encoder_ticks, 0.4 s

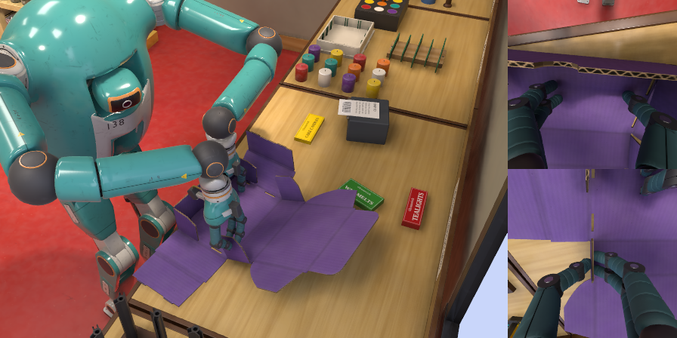R joints 92 48 -75 85 84 -78 -36, 563 -124 70, 12 5 -99, -6 100 4, 0, tips 0 -8 145, 12 8 147, -12 6 146. L joints 88 34 -75 96 74 -84 -7, 455 11 19, 7 -1 -100, -3 100 -1, 92, tips 0 54 146, 12 -58 146, -12 -53 147. Torso joints 458. Base. Camera 1012 -658 933, -43 59 -68, 82 58 -1
3098,2595,1197,3014,3005,1159,1637,0,0,-8,145,12,8,147,-12,6,146,3049,2431,1198,3141,2895,1087,1963,92,0,54,146,12,-58,146,-12,-53,147,458,0,0,2048

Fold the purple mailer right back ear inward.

3060,2657,1210,3135,2964,1217,1691,0,0,2,140,12,-1,143,-12,0,143,3047,2425,1189,3133,2884,1087,1968,88,0,51,146,12,-54,147,-12,-50,147,457,0,0,2048
